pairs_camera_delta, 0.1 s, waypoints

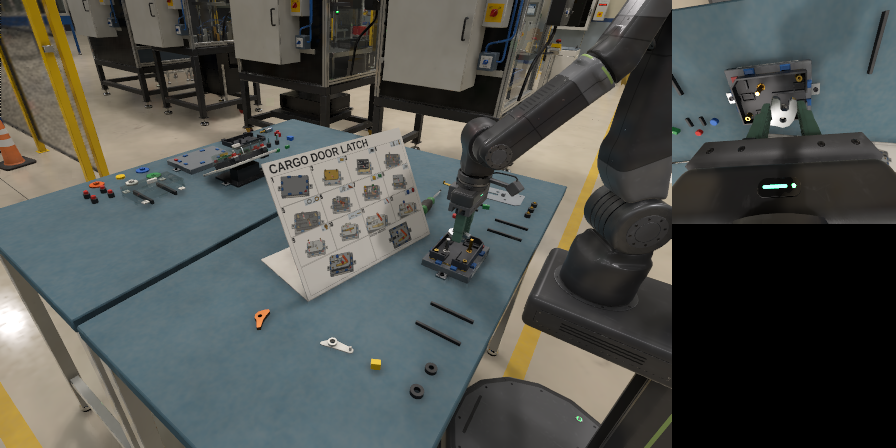R 292 20 871, -3 86 52, -62 39 -68, 37. Base. Camera 553, 2 -86 -52

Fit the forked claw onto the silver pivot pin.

position x=+5 y=+2 z=+4 rotation rx=+0.3 ry=-3.7 rz=-2.8 grip=-10 | base forward=+0 left=+0 turn_left=+0.0
